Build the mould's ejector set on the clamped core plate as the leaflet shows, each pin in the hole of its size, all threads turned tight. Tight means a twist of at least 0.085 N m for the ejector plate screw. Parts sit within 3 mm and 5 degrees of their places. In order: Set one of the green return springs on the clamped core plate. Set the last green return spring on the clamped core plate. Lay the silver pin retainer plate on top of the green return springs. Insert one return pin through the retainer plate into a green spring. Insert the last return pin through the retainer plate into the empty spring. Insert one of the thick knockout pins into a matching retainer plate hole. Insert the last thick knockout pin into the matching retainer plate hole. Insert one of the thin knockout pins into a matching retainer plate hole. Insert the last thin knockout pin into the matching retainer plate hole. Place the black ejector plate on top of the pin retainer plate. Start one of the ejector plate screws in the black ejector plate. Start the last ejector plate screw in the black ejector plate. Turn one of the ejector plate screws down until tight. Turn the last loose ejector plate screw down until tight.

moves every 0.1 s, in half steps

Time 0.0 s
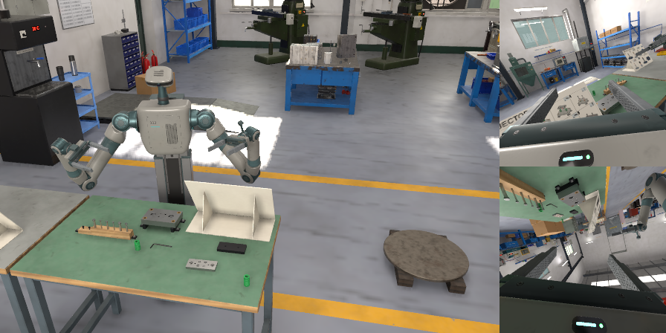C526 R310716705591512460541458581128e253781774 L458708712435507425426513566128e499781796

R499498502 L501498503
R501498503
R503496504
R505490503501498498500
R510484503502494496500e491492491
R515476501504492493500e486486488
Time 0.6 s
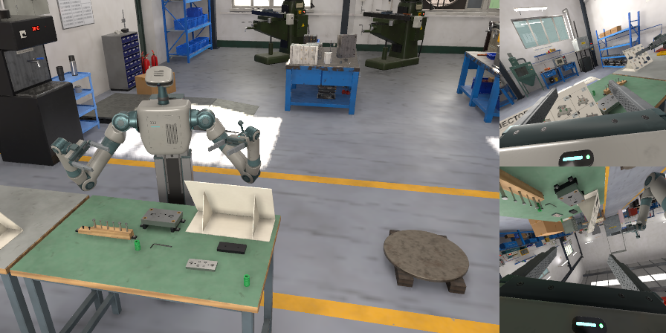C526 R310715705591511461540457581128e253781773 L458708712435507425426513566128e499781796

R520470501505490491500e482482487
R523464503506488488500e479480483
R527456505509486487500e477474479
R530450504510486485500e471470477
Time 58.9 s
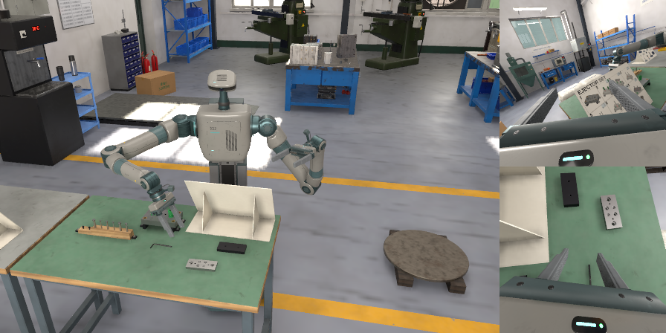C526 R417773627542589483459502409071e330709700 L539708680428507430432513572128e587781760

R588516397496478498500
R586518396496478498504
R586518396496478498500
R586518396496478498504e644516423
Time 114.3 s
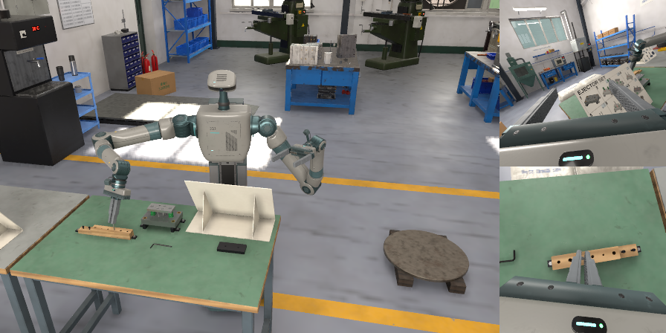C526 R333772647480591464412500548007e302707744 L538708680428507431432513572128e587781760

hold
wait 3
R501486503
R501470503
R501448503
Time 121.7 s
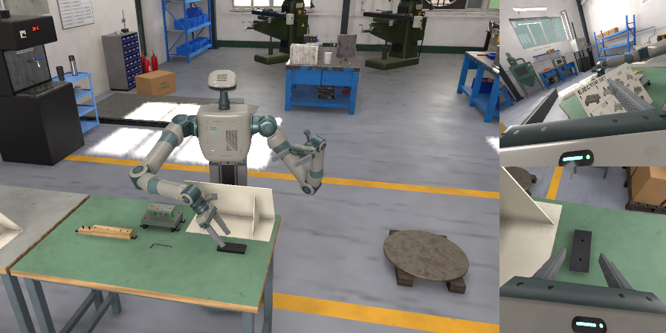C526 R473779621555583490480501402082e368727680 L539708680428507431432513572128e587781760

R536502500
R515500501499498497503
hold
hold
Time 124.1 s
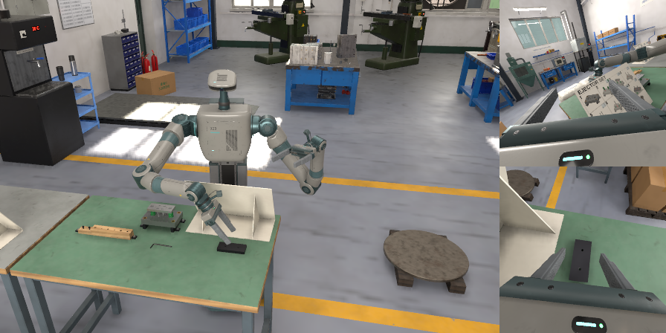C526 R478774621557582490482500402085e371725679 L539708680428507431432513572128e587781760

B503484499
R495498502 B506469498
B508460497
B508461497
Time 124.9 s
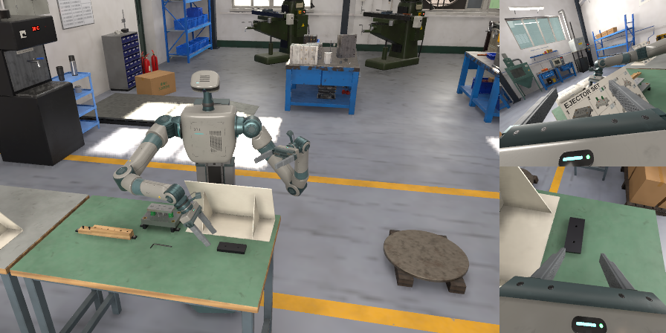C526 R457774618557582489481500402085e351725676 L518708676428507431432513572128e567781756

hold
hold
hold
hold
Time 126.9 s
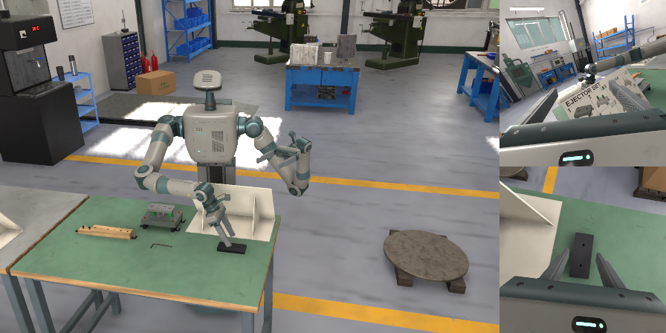C526 R477779621542591492482500402066e376721670 L519708676428507431432513572128e568781755

hold
hold
hold
hold
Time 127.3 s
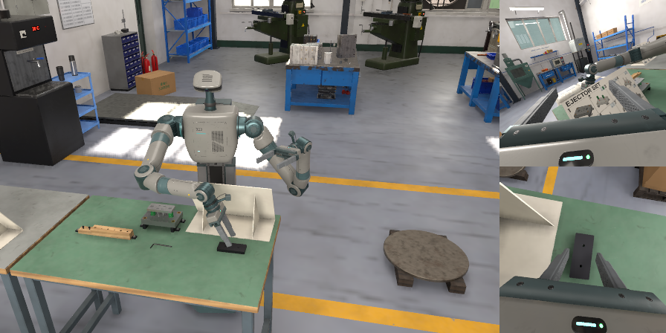C526 R478780622542591492482500402066e376721670 L519708676428507431432513572128e568781756

R499512502
R500526500
R500540500
R500542500e509520505
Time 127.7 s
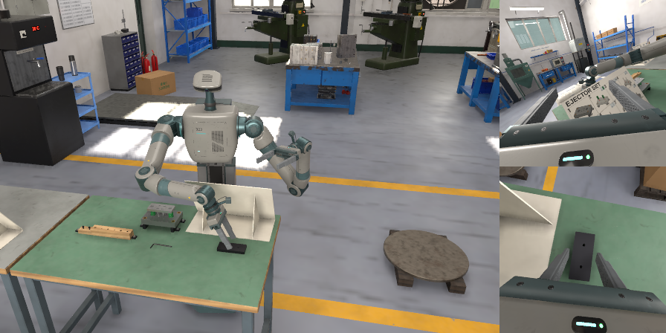C526 R478784621542591493482500402066e377723670 L519708676428507431432513572128e568781756

R499538502e507516504
R498530504
R498520504
hold
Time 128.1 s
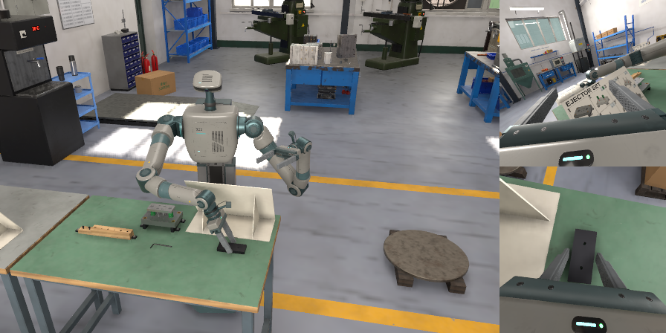C526 R478789621542591492482500402066e377725671 L519708676428507431432513572128e568781756

R497504501
hold
R499500502500500500460
R499498502500500500460
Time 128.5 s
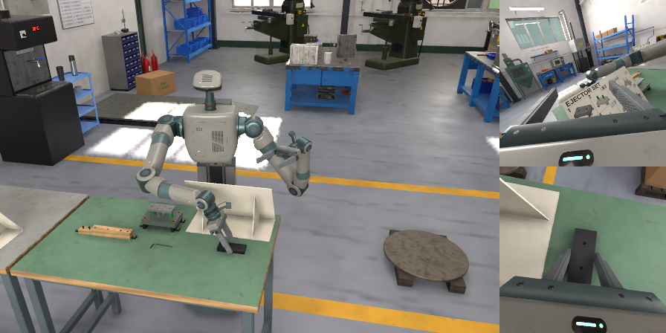C526 R478790621542591492482500402058e377726671 L519708676428507431432513572128e568781756

R498498504500500500460
R499498502500500500490
R498498504500500500490
R499498502500500500490
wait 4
R498482504
R494466504
R471444508
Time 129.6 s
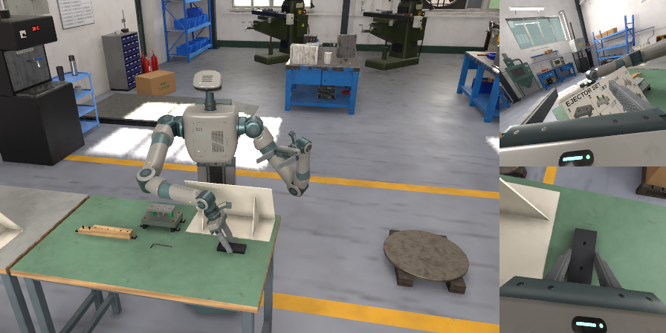C526 R478789622541591493482500402056e377725671 L519708675428507431432513572128e568781756

R444426512
R409424521
R382434525
R367446529e373478525
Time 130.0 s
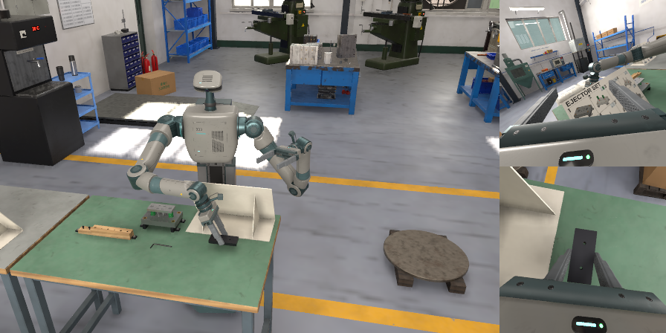C526 R466779624541591492482500402056e364721671 L519708676428507431432513572128e568781755

R359458532e368482534
R358464533e368486543
R355468534500502500500e372486550
R356466537e375484556
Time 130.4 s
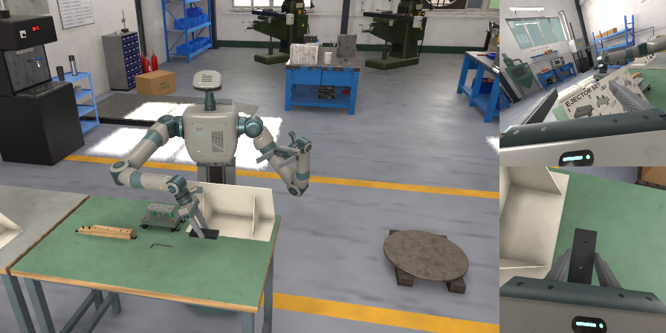C526 R444773628541591492482500402056e343718677 L519708676428507431432513572128e567781756

R357466540e376482563
R359466548e380482569
R362468556e383480576
R366466565
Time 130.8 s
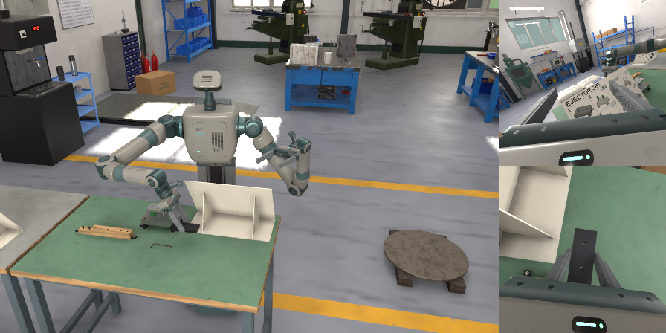C526 R424769634541591492481500402056e323715688 L519708676428507431432513572128e567781756

R373466575
R383466589
R394468603
R410470616501502498500
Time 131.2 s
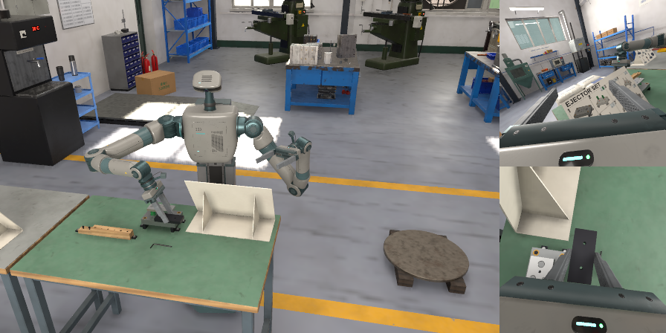C526 R403765645541591492481500402056e305712703 L519708676428507431432513572128e568781756

R425472626
R440478627e428478603
R452486617e439476595
R467500588
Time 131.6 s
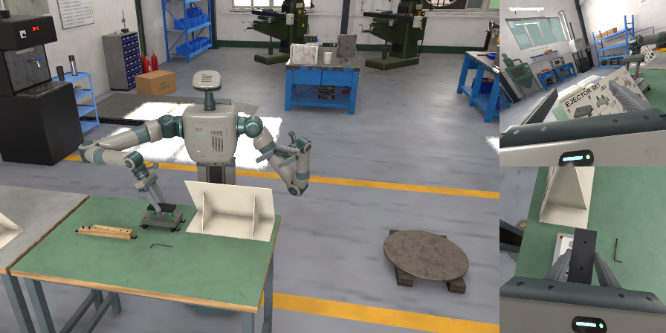C526 R391761664542590491480500402056e292709720 L519708676428507431432513572128e567781755

R480510557
R491508531
R495504513
hold
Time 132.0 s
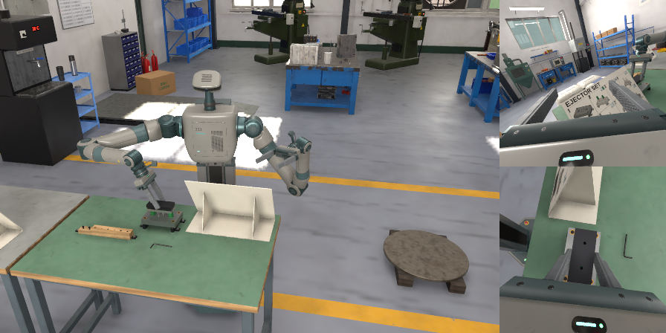C526 R388763674542591492480500402056e289708726 L519708676428507431432513572128e567781755

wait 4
R501494503
R504494502
hold
hold
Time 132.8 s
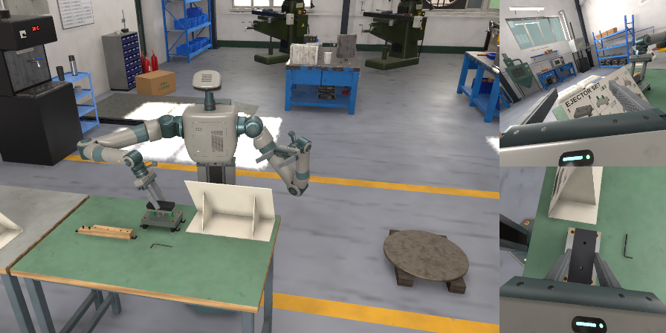C526 R388763674542591492480500402056e289709726 L519708676428507431432513572128e567781755

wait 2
R501496503
R501498503
R501500503
R501500503
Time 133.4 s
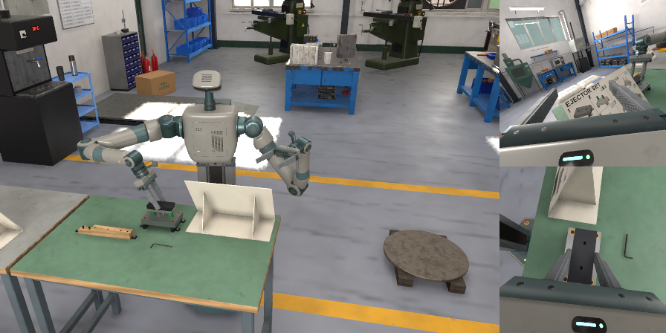C526 R388764674542591492480500402056e289709726 L519708676428507431432513572128e567781755

R499500502
R502504501500500500517
hold
R501500503
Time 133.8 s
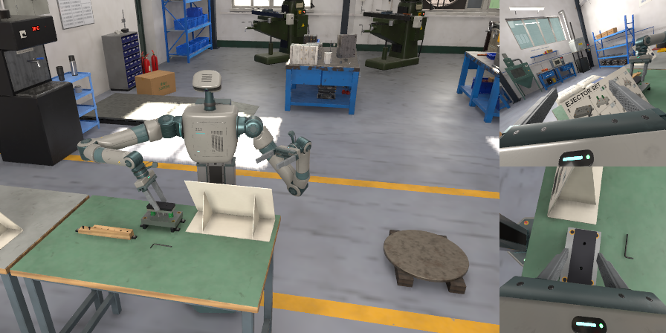C526 R388764673542591492480500402071e289709725 L519708676428507431432513572128e567781755

hold
hold
hold
hold
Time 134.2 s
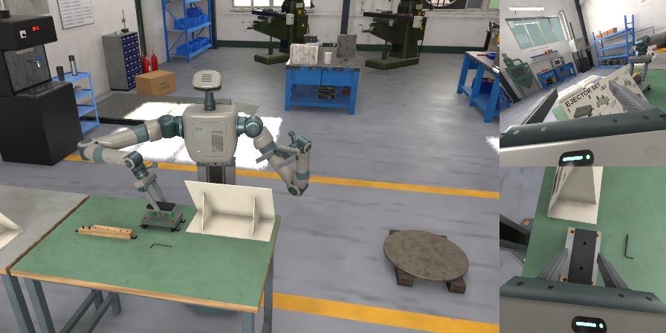C526 R388765674542591492480500402073e289709726 L519708676428507431432513572128e567781756

R501486503
R498474504
R486466506499500502500
R466466510500500504500
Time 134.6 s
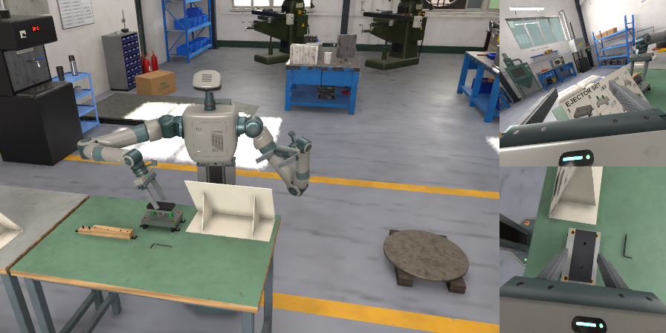C526 R387761674541591492480500402073e289708726 L519708676428507431432513572128e567781755

R433478518502500510500
R403490523503500513500
R379504522504500515500
R366510513504500518493
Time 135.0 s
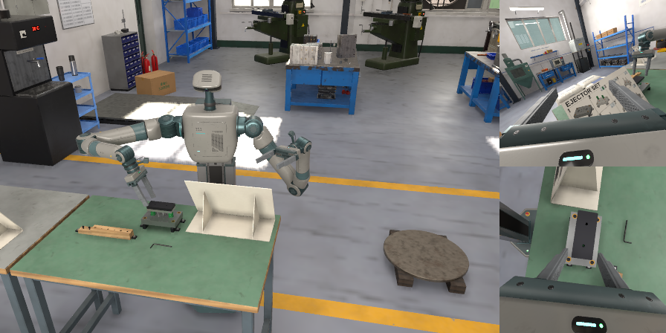C526 R371760677535593493480500402072e285705735 L519708676428507431432513572128e567781755

R360516501503500520500
R358516489505500521493
R361516479505500521500
R361516470504500522494
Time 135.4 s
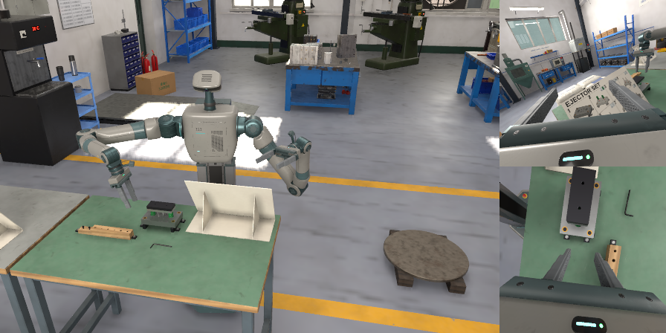C526 R351762675526596495480500402058e281703745 L519708676428507431432513572128e567781755

R362516462503500521500e497492510
R364516458503500521493e500494500
R366514455503500521500e503498490
R368516451504500522494e505504480
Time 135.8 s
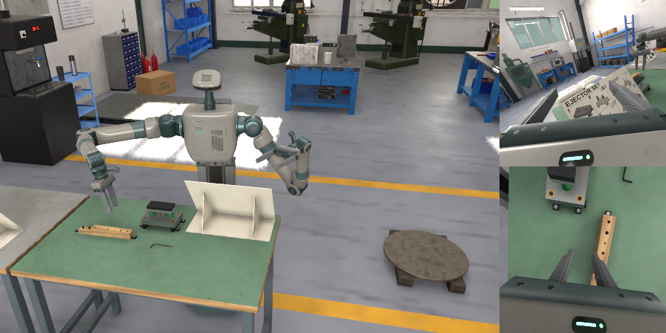C526 R327766667514599497480500402039e281702746 L519708676428507431432513572128e567781756

R370522448504502522500e508508471
R374532448503502521493e509508469
R388548455502500519500
R409560463501500516490
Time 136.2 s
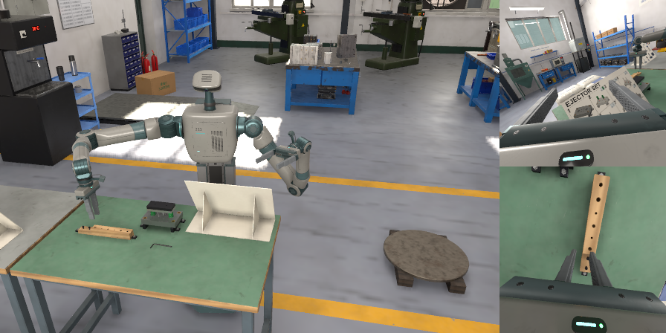C526 R307772659504600500480500402023e282703742 L519708676428507431432513572128e567781755

R438560476501500512500
R464552486
R487532495
R496514498
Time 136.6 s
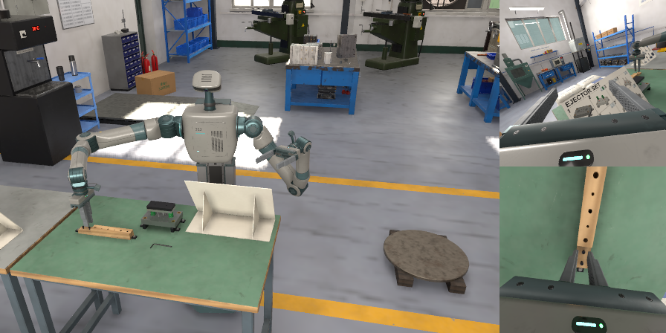C526 R301780656501600500480500402022e283705739 L519708676428507431432513572128e568781755

hold
R502500501
hold
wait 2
R502506501500500500497
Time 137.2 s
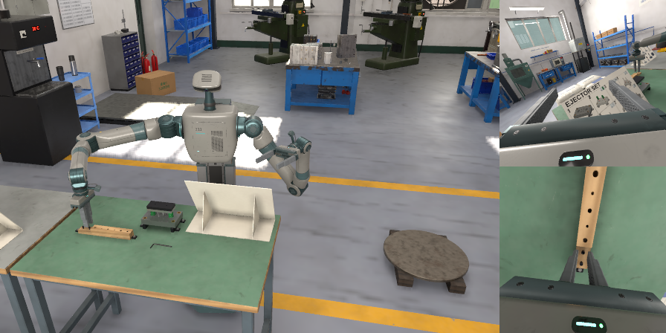C526 R301780656500600500480500402022e283706739 L519708676428507431432513572128e567781755

R503514499
R503520499
R502518501
R502514501499500502500
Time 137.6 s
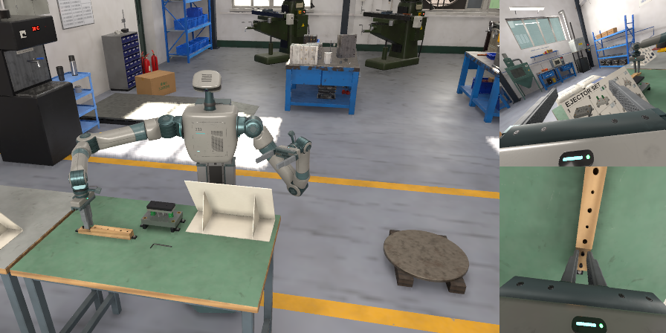C526 R301783656500600500480500402019e283707739 L519708676428507431432513572128e567781755

hold
hold
R501500503
hold
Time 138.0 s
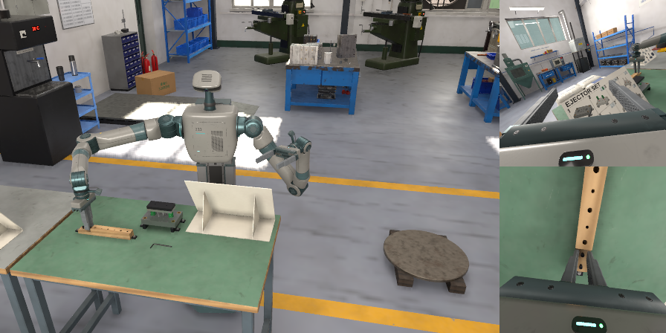C526 R301784656500600500480500402019e283707739 L519708676428507431432513572128e567781755

R501500503500500500480
hold
hold
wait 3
R501484503
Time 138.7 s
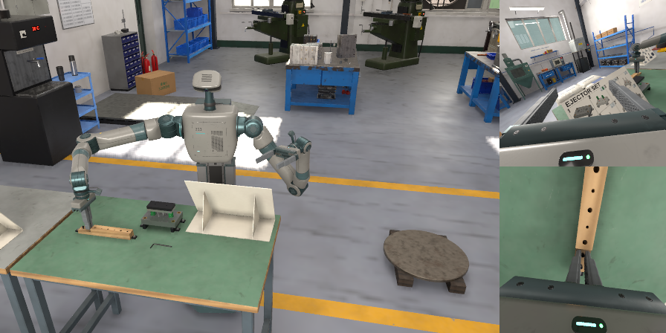C526 R301784656500600500480500402009e283707739 L519708676428507431432513572128e567781755

R501464503
R504432502500496500500
R510406503500492500500
R524394505500480500500
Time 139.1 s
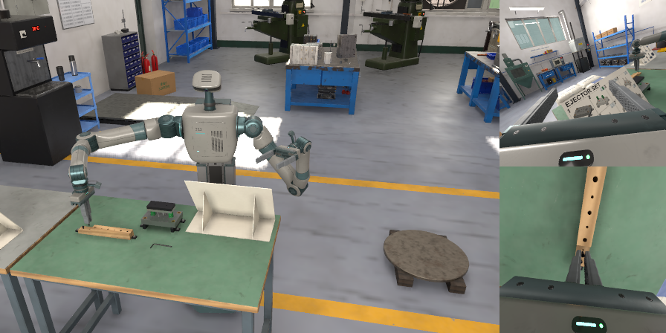C526 R302774656500600500482500402009e283705739 L519708676428507431432513572128e567781755

R540398509502468501500
R562420511502448501500e504476484
R582444515502432501500
R601466517500416500500
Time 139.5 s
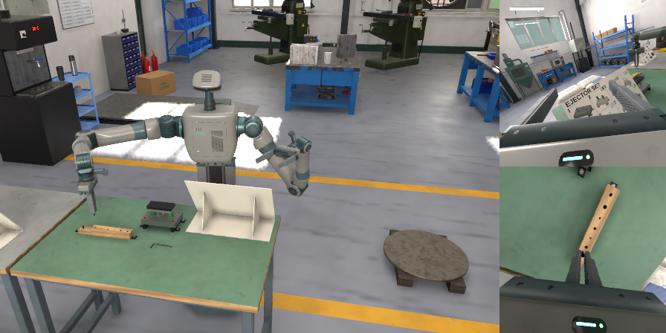C526 R312762658499600500512500401009e283701738 L519708676428507431432513572128e567781755

R613478521501404498500
R619484522501398498500
R621484523501396498500
R621486523501396498500
